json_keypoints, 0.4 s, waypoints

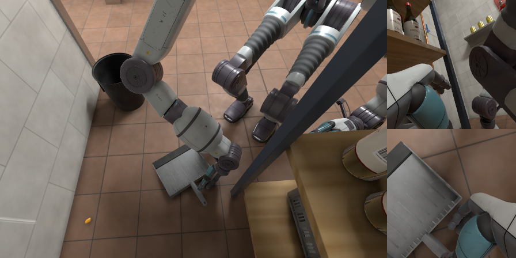R 514 45 60, 80 -9 -59, -59 6 -81, 52, tips 21 22 153, 30 94 155, 6 95 154. L 204 254 347, 67 -48 -56, -62 5 -78, 119, tips 21 14 152, 30 -130 154, 6 -130 154. Camera 703 155 978, -37 -33 -87, -66 75 -1
{"right": {"points": [417.9, 55.6, 131.2, 535.4, 43.2, 89.5, 493.1, 47.3, 31.4], "thumb": [21.4, 21.8, 153.1], "index": [29.7, 93.8, 154.8], "middle": [5.9, 94.5, 154.3]}, "left": {"points": [123.0, 311.4, 415.1, 160.7, 257.6, 293.0, 246.9, 250.6, 401.8], "thumb": [21.4, 13.5, 151.9], "index": [29.9, -129.6, 153.6], "middle": [5.8, -130.1, 154.5]}}

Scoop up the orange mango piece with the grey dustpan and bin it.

{"right": {"points": [418.2, 55.1, 117.7, 535.7, 42.7, 76.0, 493.3, 46.8, 17.7], "thumb": [21.7, 22.2, 153.1], "index": [29.7, 93.3, 155.0], "middle": [5.9, 94.6, 154.3]}, "left": {"points": [122.8, 311.5, 414.8, 160.5, 257.7, 292.7, 246.7, 250.7, 401.5], "index": [29.9, -129.5, 153.6], "middle": [5.8, -130.0, 154.5]}}
